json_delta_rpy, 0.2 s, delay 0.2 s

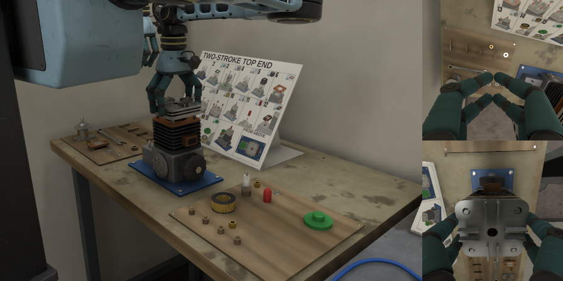R 369 45 180, 1 1 -100, -98 22 0, 86, tips 19 -52 131, 19 51 131, -19 51 131, -19 -51 131. L 497 293 244, 0 0 -100, 0 -100 0, 0, tips 19 9 129, 19 -7 128, -19 -8 129, -19 8 129. Base. Camera -278 -561 412, 74 57 -34, 61 -79 0

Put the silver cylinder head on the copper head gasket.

{"right": {"position": {"x": 0.0, "y": -0.1, "z": -4.6}, "grip": 0.64}, "left": {"thumb": {"thumb_x": 0.0, "thumb_y": -5.1, "thumb_z": -4.7}, "index": {"index_x": 0.0, "index_y": 8.4, "index_z": -6.6}, "middle": {"middle_x": 0.0, "middle_y": 7.0, "middle_z": -7.0}, "ring": {"ring_x": 0.0, "ring_y": -7.6, "ring_z": -6.0}}}
